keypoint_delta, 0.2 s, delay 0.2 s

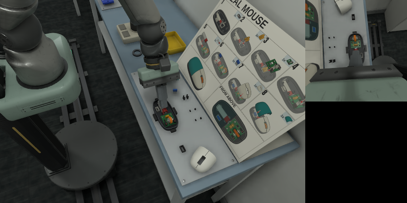R 38 520 378, 17 87 -46, -93 0 -36, 0. Camera 558, 1 80 59, 100 -1 0

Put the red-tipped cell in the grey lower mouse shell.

R500511501
